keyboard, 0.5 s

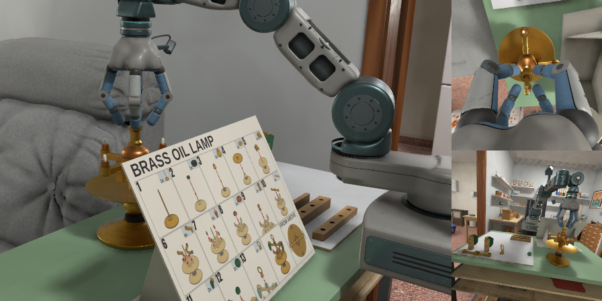R -169 245 1124, 0 100 0, 12 0 -99, 42, tips 0 -31 157, 30 0 157, 0 31 157, -31 0 158. Base. Camera 498, 1 26 96, 100 -4 0

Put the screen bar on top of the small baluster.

> d4 r48 w10
